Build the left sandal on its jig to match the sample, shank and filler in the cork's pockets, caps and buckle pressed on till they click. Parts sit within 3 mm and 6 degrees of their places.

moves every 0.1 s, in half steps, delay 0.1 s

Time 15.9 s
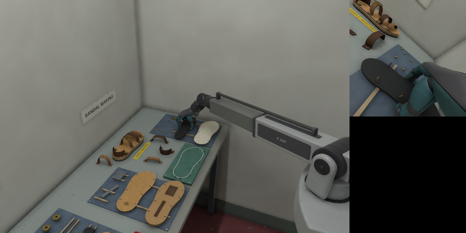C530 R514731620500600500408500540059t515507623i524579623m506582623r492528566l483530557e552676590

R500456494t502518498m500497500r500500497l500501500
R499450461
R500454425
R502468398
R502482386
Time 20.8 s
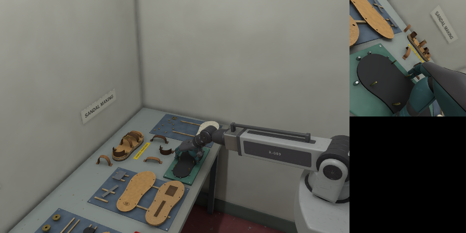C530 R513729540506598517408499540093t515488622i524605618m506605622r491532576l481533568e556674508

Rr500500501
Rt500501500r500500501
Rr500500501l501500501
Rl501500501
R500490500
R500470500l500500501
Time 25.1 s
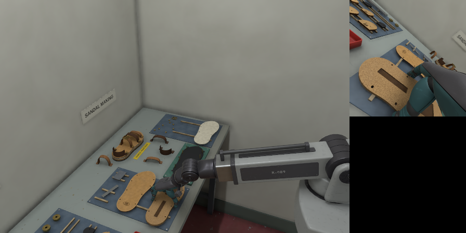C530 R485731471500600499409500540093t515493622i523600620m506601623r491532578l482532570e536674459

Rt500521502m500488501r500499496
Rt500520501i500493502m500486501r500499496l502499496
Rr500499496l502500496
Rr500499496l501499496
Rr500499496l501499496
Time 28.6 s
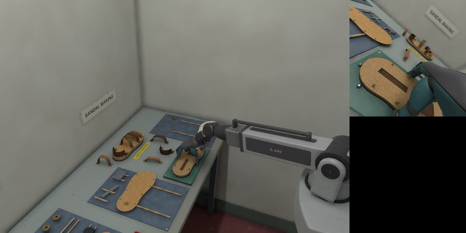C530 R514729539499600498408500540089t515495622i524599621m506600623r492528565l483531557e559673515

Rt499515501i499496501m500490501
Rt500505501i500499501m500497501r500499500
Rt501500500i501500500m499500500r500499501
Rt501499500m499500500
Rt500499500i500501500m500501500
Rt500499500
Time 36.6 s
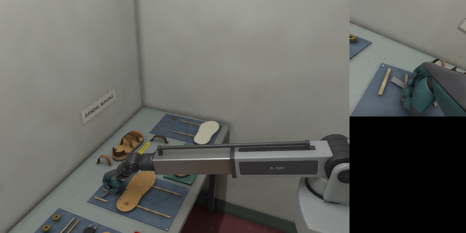C530 R424735490487598484424501565000t518536604i519559604m506534582r492530574l483531565e478681477

Rt500501499i500497498m500499496r500499496l501500498
R500494500l500501499
R500480500m500501498r500500497
R507462505500498500500m500501500l500501501
R515444510503496499500
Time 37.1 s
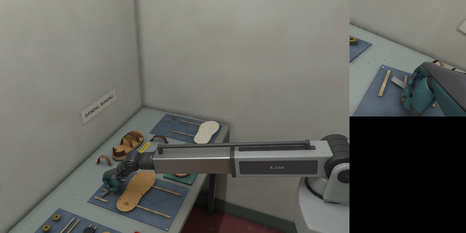C530 R424732490487598484424501565000t518536604i519559604m506533577r492529570l483531562e478679477

R543444522503494497500
R579464540503490497500
R604480552503490497500
R613492557506490496500
R613500557506490496500
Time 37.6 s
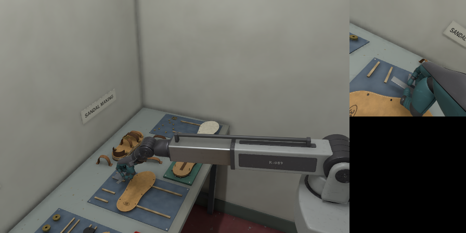C530 R447721501491599487418500558000t518536604i519559604m507533578r492529570l483531563e500669486

R613502557504490495500t500502498i501496498
R613500557504490495500m500500499r500500498l501500500
R614500555506490496500t500503498m500500498r500500497l501500499
R614502555506490496500t499503498m500499497r500500496l501500498
R613502557506490496500m500499497l501500498
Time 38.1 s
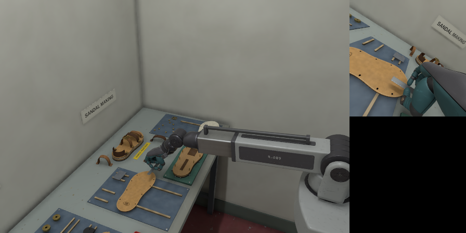C530 R479722515495599491413500550000t518536604i519559604m507533576r492529569l483531561e530668498

R611502557506490496500m500500497r500500496
R609504556504490495500i501495498m500500498l501500499
R597512549503490497500
R573522538503492497500
R545530523503496497500
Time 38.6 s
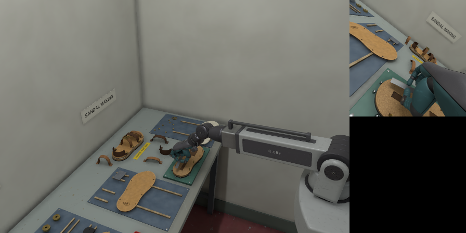C530 R507724528497600495409500541000t517536604i520558604m507533573r492529566l483531559e554669507

R517536511i500496498
R501528503t500502498l501500501
R497514501i500497498m500500502r499500501l500500503
Rm500500503r499500502l500500504
Rm500501504
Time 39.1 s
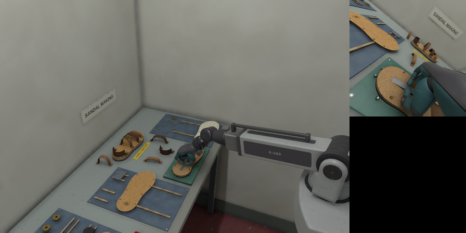C530 R510730529498600495409500541000t517536604i519559605m507533575r492529568l483531560e556674508

Rt500501499r500500501
hold
hold
hold
hold
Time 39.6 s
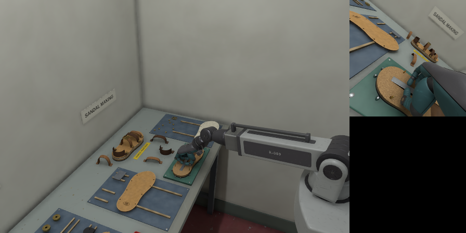C530 R510730529498600495409500541000t518536604i519559604m507534577r492529569l482531562e556674508

R500500506500502500500
R503500510500504500500
R502500507
R499502504
R499504502
hold
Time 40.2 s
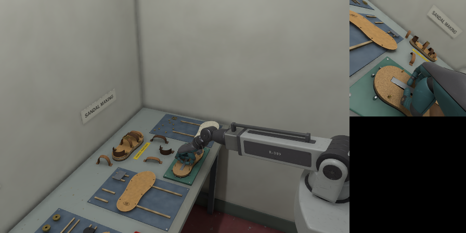C530 R510730530498600495410500543000t518536604i519559604m507534577r492529569l482531562e556674509

R500502500
R498502499500498500500
hold
R498502499500498500500i500498499m500500501r499500500l501500501
Rt500501500i500499500r499500500l500500501
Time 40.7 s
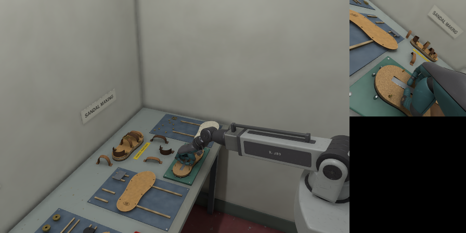C530 R510730530498600495409500542000t518536604i519559604m507534577r492529569l482531562e556674509

R499500502t500499500i500501500m500500499r500500499l500500499
Rm500500499r500500499l500500499
Rt500498500
Rt500496500i499504500m500501503r500501503l500500504
Rm500500506r500501506l500501506
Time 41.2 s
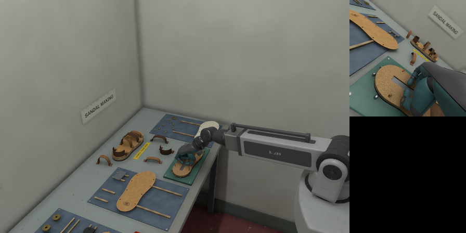C530 R510730530498600496409500541000t518535604i519560604m507534577r492529569l482530561e556674509

Rm500501506r500501507
Rm500501505l500502505
Rr500501503l500501504
Rm499501503
Rm499501503
hold
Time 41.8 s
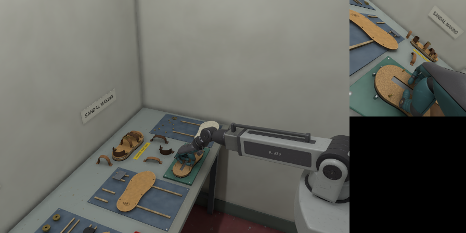C530 R510730530498600496409500541002t518532604i518563605m506535585r492531578l482532570e556674509

R500496500m500501501
R500478500
R492460499t500498500i500502500
R454464491t500495501i499505501
R412478484t499492501i499508501
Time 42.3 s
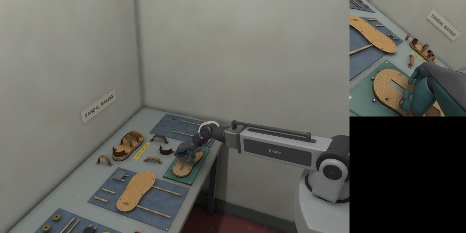C530 R508725530498600496409500541004t518531604i518564605m506536586r492531578l482532570e556670508

R391490478501500498500t499490502i499510500
R382496477503500499500t499492501i499508500
R381498477502502501500i499505500
R381498475502502501500
R381500475
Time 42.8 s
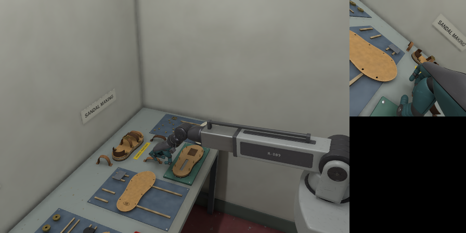C530 R474722524500600497409501542021t517520606i517576605m506536587r492531578l482532570e522668505

R381500477
R381502477502500501500
R383506476
R391512478502502501500
R402516483
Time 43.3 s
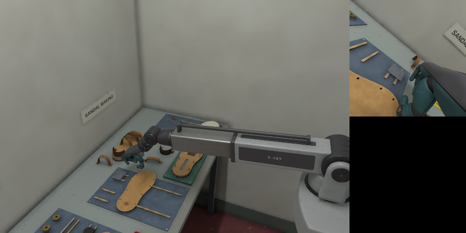C530 R441724518501600499410501543021t517520606i516576605m506536587r492531578l482532570e491669500

R430524487
R460528493
R482518496
R496504500502500501500
hold
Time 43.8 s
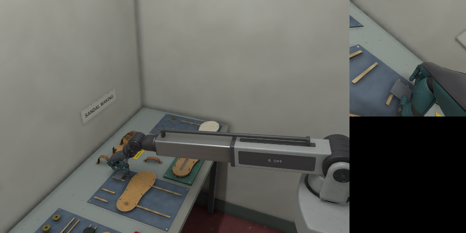C530 R430728516501600499410501543021t517520606i516576605m506536587r492531578l482532570e480674499

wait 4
R501500503
hold
hold
hold
R503512499
R503526497
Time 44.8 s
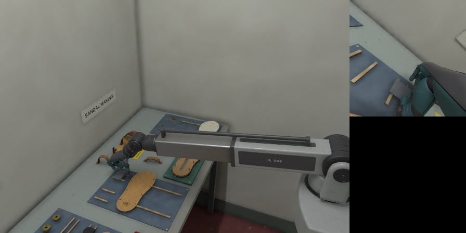C530 R431729516501600500410501543021t517520606i516576605m506536587r492531578l482532570e480675498

R503530499
R502526501
R501514503
hold
hold
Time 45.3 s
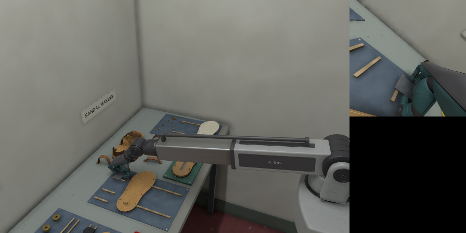C530 R431735516501600500410501543021t517520606i516576605m506536587r492531578l482532570e481679498

R500500500t500503499i500496500
Rt501504499i501495500
Ri501495500
Rt500501500i500499500
Rt499502500i500497499m500500499r500500499l501500500
Rt500504499i501495498m500498496r500499496l501499497
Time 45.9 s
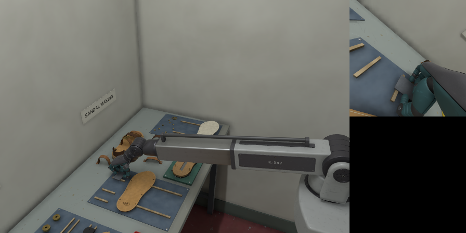C530 R431735515501600500410501543018t517522605i517573606m506536586r492531578l482532570e481679498

R499502502i501495498l502499496
Rt501505498m500498496r500499496
Rm500498496r500499496l502500496
Rm500498496r500499496l501499496
Rt500504499i500497500m501499496r500499496
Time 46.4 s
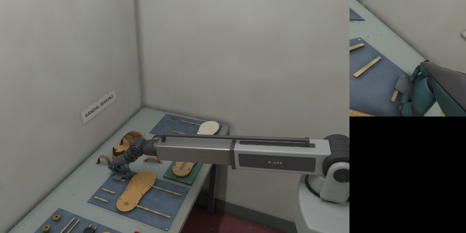C530 R431735515500600500410500543014t517523604i518571604m506534582r492530574l483531565e480679498

R501494503i500496500m501499496r500499496l501500497
R501482503m500499496r500499496
R505464504
R512446507t500504499i501494498m500500497r500500496l500501498
R540446519
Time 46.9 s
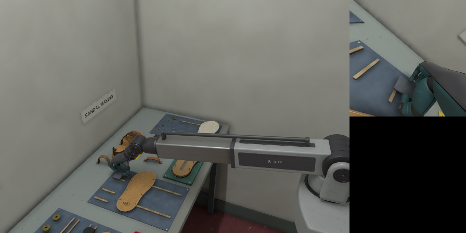C530 R432729516500600500410500543013t517523605i517571605m507532575r492529569l484531560e482673499

R577462535
R600480546
R608492553500498500500m500501499r499501498
R610500554
R611502552
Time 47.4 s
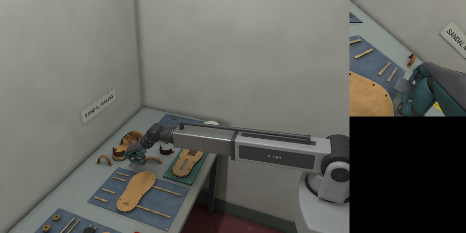C530 R456721526500600500409500542013t517523605i517571605m507533573r492529566l483531558e508668508

R609500551
R608500553
R610502554
R610502554499498497500
R609500551
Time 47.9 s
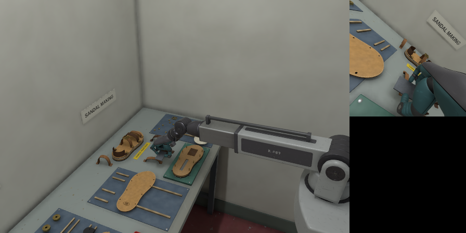C530 R484722539500600500409500542013t517523605i517571605m507533573r492530566l483531558e531667516

R609500551
R605502550500500500500
R598506547
R579514540501498498500
R553522529
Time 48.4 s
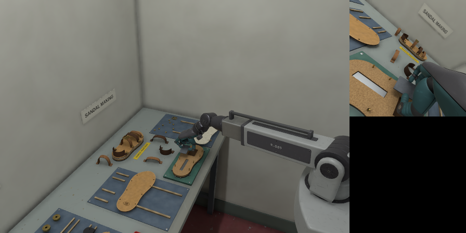C530 R514722551499600499409500541013t517523605i517571605m507533573r492530566l483531558e558668526

R529520515
hold
hold
hold
hold
hold
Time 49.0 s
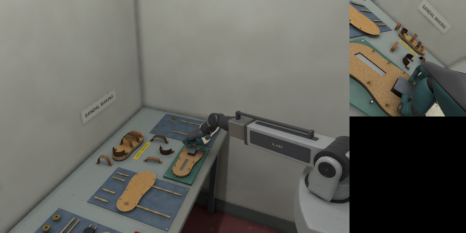C530 R522725555500600499409500540013t517523605i517571605m507533573r492530566l483531558e564670528

R498502499
hold
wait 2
R500512504498502506500
R504522506496504509500
R502518505
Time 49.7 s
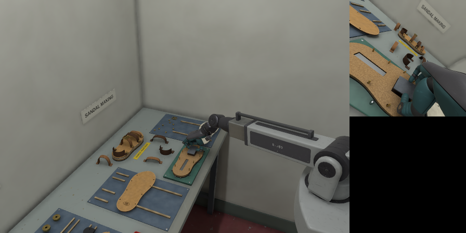C530 R522728555496600498409498542013t517523605i517571605m507533573r492530566l483531558e566673529

R499510502499500502500
hold
R500504500
R499502497
R497502497
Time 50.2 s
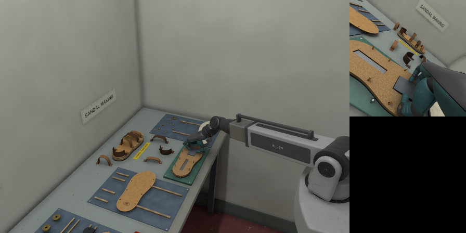C530 R522730555496600498409497542013t517523605i517571605m507533573r492530566l483531558e566674529

R498504499
Rt499503499i501495498
R500504500t500501500i500498500r500500499
R498502499t500499500i500501500r500500499
Rr499500500
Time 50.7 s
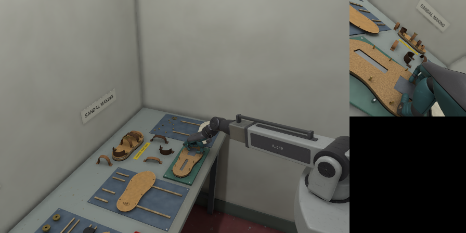C530 R522730555496600498409497542014t517523605i517571606m507533573r492529566l483531558e566675529

Rt500499500i500502500r499500500
R499500502t500497501i500504500m500501505r500500503l500500502
Ri499505500m500502508r500502505l500499506
Rm499502511r500502506l500500505
Rm499502508r500502505l500501508
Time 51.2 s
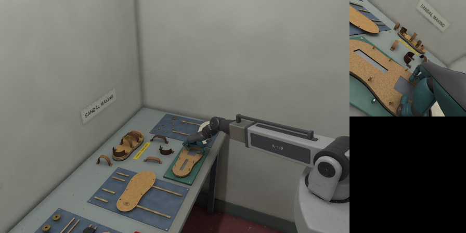C530 R522730555496600498409497542020t517520606i516576606m507535580r492531571l482531563e566675529

Rm499501505
Rr500500502l500501506
Rr500500501l500501502
Rr500499501l500501502
Rr500499501
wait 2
R500490500
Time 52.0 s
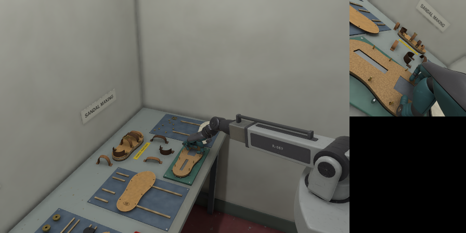C530 R522730555496600498409497542021t517520606i516577606m506535585r492531577l482532569e566675529

R500478500
R498474499m500501501r500500501
R497476501l500500501
R499486502m500501502
hold
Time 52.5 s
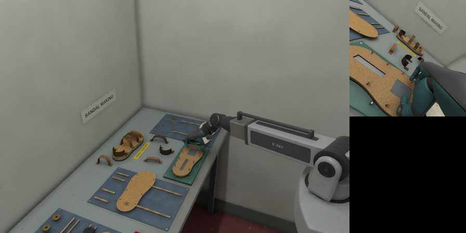C530 R522724555496600498409497542022t517520606i516577606m506536586r492531578l482532570e566670529

Rl501500501
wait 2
Rt500498503i500503505m500502504
Rt501491510i501511512m499514520
Rt500481514i503520513m499536533
Rt500475512i504523508m500557531
Rt499479507i505513503m501550518
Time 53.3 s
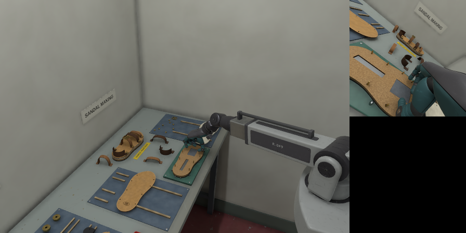C530 R522724555496600498409497542052t518507618i518592618m505557613r492531578l482532570e566670529

Rt498487502i505506500m501535504
Ri504502500m501518500
Rt499498500m501509499
R499498502i501502500
R504484512
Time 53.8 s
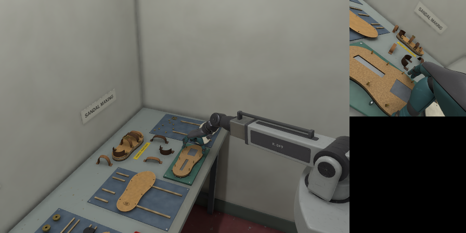C530 R522724555496600498409497542093t515490622i524603619m506605623r492531578l482532570e566670529

R509472527
R521478557501500498500
R534490587
R541498603501498496500t499500500
R543500608
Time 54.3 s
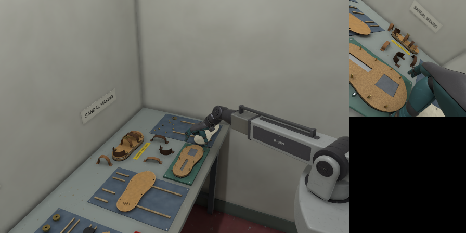C530 R529720570497600498409498542093t516490622i524604619m507605623r492531578l482532570e571666545

R544500610501500496500
R544500610
R541502603503500497500
R537504591
R526516563
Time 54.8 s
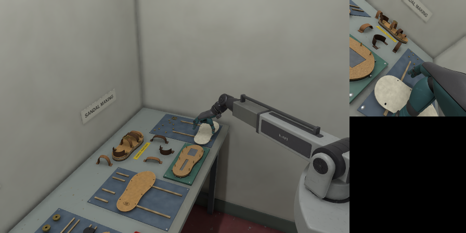C530 R542720599499600499409500541093t515490622i524604619m507605623r492531578l482532570e579667571

R513526535501500498500
R505518515
hold
R498500499
hold
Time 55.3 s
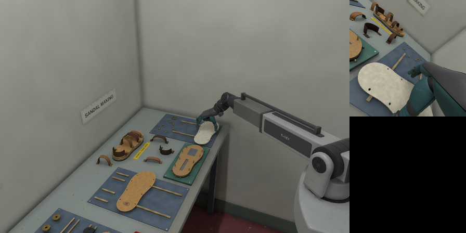C530 R545724606500600499409500541093t515490622i524604619m507605623r492531578l482532570e581670576

R498504499
R496516499
R494530498
R494534498
R496532499
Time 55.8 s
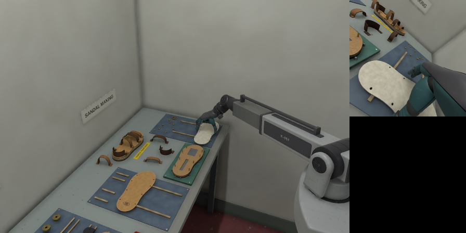C530 R544729606500600499409500541093t515490622i524604619m507605623r492531578l482532570e580674575

R498518499
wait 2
Rt500504500i500497501m500496500
Rt500505500i500496501m500494500
R499502502t500505500
Rt500505500i500498501m500494500
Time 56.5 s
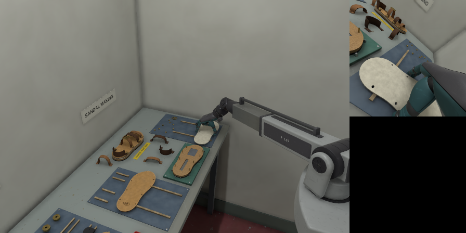C530 R544732606500600499409500541093t515493622i524601620m507602623r492531578l482532570e580676576

R498500499t500499500m500499500
Rt500499500
Ri500497501
Ri500496501
Ri500499500
Rt500508501i500498500m500495501r499500499
